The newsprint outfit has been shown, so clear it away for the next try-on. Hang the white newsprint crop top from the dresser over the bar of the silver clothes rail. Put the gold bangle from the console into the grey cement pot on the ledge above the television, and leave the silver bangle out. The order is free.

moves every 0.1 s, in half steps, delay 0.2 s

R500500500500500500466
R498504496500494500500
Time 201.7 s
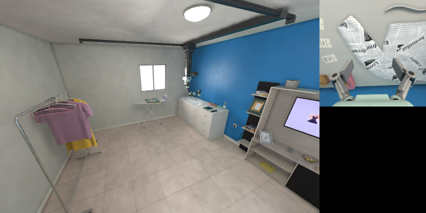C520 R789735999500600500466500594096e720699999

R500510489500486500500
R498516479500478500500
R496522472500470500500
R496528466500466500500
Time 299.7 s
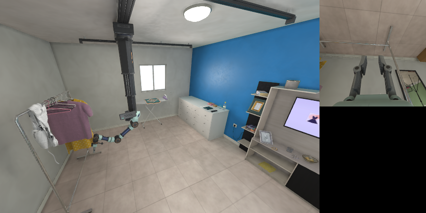C520 R257789559473595484551500414031e330770603

B488555542
B490549538
B492541531
B493532524
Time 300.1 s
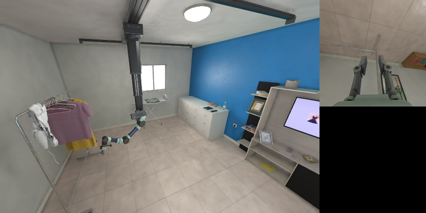C520 R295789546476595481562500421031e361770598

B495522517
B498511509
B501505504
B503510508
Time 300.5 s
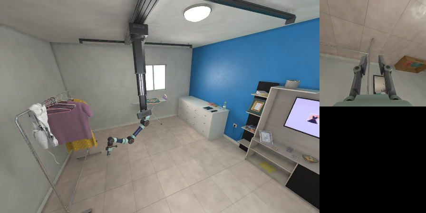C520 R311790542477595480566500425031e374770598

B505522517
B507534526
B509543533
B510551540
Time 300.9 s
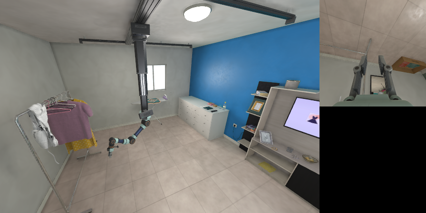C520 R324789535478595478570500428031e385770595

B511558545
B512562547
B512564549
B512564550
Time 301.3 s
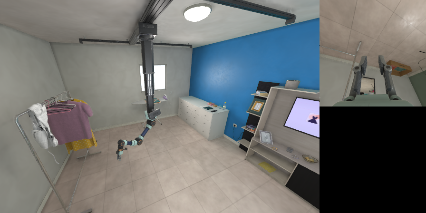C520 R365789521481595476579500438031e417770588

B512561548
B511557545
B510552541
B509544534
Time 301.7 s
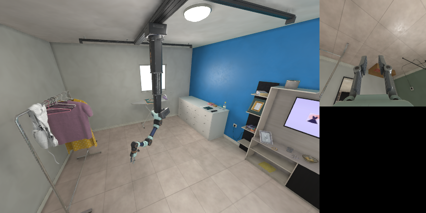C520 R412789511485595473587500450031e454770586

B508536528
B506526521
B503515512
B502506505
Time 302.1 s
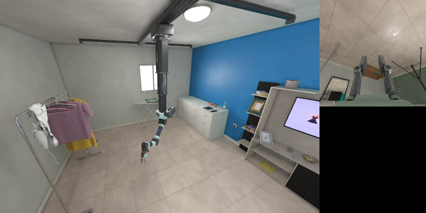C520 R441789509487595472591500458031e476770587

B505506506
B511514513
B519524522
B525534531
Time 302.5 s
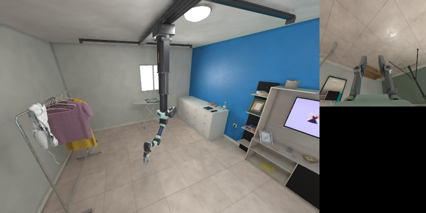C520 R448789507488595471592500461031e482770586

B530542538
B533547543
B536551546
B538554548
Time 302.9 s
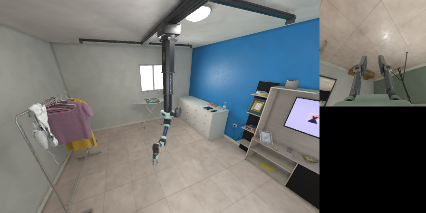C520 R486789500491595470596500471031e511770582

B538554549
B537552548
B536550546
B532544541
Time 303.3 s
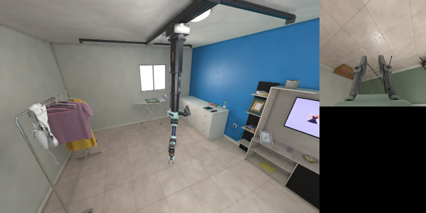C520 R538789497495595469599500485031e550770582

B528539536
B523532530
B517524522
B511514513
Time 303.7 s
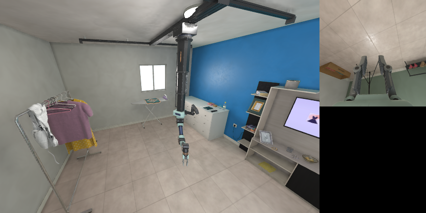C520 R578789500499595469600500497031e580770586

B505506505
B506503505
B513507512
B524513521
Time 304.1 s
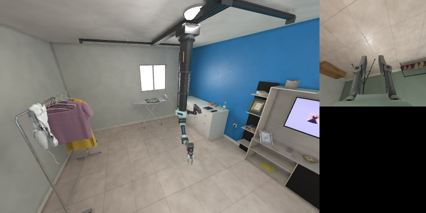C520 R586789501499595469600500499031e587770587

B534519529
B542524535
B547529541
B551531545
